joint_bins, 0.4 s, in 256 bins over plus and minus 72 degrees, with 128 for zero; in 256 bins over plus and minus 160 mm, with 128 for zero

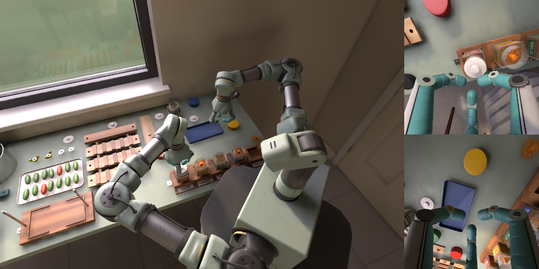R joints 120 70 -113 125 -118 108 68, 388 -361 116, 6 -5 -100, -64 77 -7, 26, tips 0 -21 133, 18 10 132, -18 11 133. L joints 96 9 -83 105 -123 118 -56, 406 -38 125, 1 0 -100, -40 -92 0, 22, tips 0 20 131, 16 -9 131, -16 -9 130. Torso joints 261. Base. Camera 73 360 929, 32 -56 -76, -86 -50 1

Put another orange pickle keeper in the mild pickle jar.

127 134 122 103 122 121 129 46 128 128 128 128 128 128 128 128 128 121 146 139 145 121 143 181 48 128 127 129 128 128 128 127 128 129 127 128 128 128
